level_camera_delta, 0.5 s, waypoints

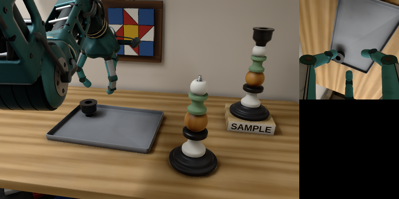R -129 257 702, -4 98 20, -43 17 -88, 64, tips 0 -40 153, 35 20 152, -35 20 153. Base. Camera 1249, 0 40 92, 100 -1 0

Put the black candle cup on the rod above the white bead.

R434559556500484498501t500500500i500500500m500500500
